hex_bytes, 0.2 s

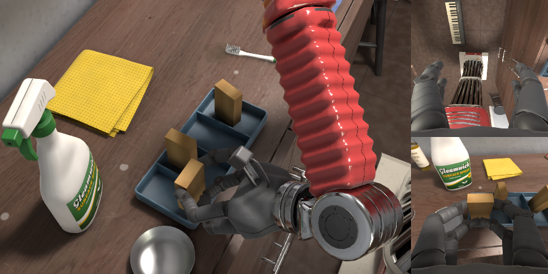R -19 590 309, -70 55 45, 52 -3 85, 38, tips 18 -25 146, 18 29 147, -18 5 140, -18 -4 139. L 378 384 156, 0 100 0, -89 0 46, 126, tips 18 74 147, 18 -74 147, -18 -74 147, -18 74 147. Camera 675, -2 83 56, 100 2 0

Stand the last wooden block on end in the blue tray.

7B08018457FC82A7FCD13800800800800800800800800800800800800800800800800800800000800800800800800800800800800800800800
